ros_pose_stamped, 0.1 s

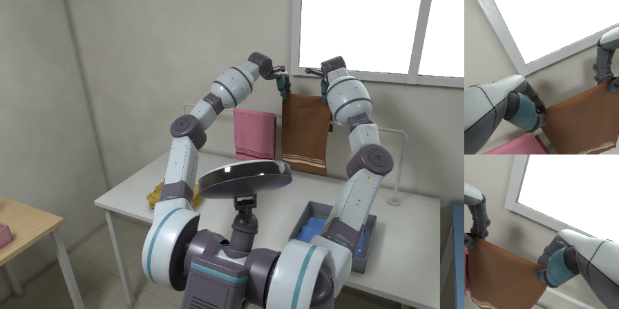R 1027 1 1304, 24 19 -95, 97 -1 24, 0, tips 21 48 153, 30 66 155, 5 63 154. L 1025 191 1302, 23 -19 -96, -97 -1 -23, 0, tips 21 -50 153, 30 -68 154, 6 -67 154. Base. Camera -554 -367 1816, 79 43 -44, 46 -89 -4
right_pose: {position: {x: 1.0272, y: 0.0010, z: 1.3036}, orientation: {x: 0.693, y: 0.704, z: 0.154, w: 0.018}}
right_gripper: {position: 0.0000}
right_thumb: {thumb_x: 0.0209, thumb_y: 0.0482, thumb_z: 0.1529}
right_index: {index_x: 0.0300, index_y: 0.0659, index_z: 0.1548}
right_middle: {middle_x: 0.0055, middle_y: 0.0628, middle_z: 0.1542}
left_pose: {position: {x: 1.0251, y: 0.1905, z: 1.3022}, orientation: {x: -0.695, y: 0.704, z: -0.149, w: 0.013}}
left_gripper: {position: 0.0000}
left_thumb: {thumb_x: 0.0214, thumb_y: -0.0496, thumb_z: 0.1528}
left_index: {index_x: 0.0296, index_y: -0.0682, index_z: 0.1544}
left_middle: {middle_x: 0.0060, middle_y: -0.0669, middle_z: 0.1541}
base: {forward: 0.0000, left: 0.0000, turn_left: 0.000}

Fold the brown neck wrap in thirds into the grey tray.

right_pose: {position: {x: 1.0057, y: -0.0017, z: 1.3187}, orientation: {x: 0.688, y: 0.707, z: 0.161, w: 0.024}}
right_thumb: {thumb_x: 0.0219, thumb_y: 0.0540, thumb_z: 0.1508}
right_index: {index_x: 0.0292, index_y: 0.0608, index_z: 0.1528}
right_middle: {middle_x: 0.0063, middle_y: 0.0602, middle_z: 0.1527}
left_pose: {position: {x: 1.0046, y: 0.1882, z: 1.3173}, orientation: {x: -0.693, y: 0.703, z: -0.159, w: 0.019}}
left_thumb: {thumb_x: 0.0224, thumb_y: -0.0546, thumb_z: 0.1508}
left_index: {index_x: 0.0296, index_y: -0.0642, index_z: 0.1524}
left_middle: {middle_x: 0.0060, middle_y: -0.0649, middle_z: 0.1531}
base: {forward: 0.0000, left: -0.0002, turn_left: 0.000}
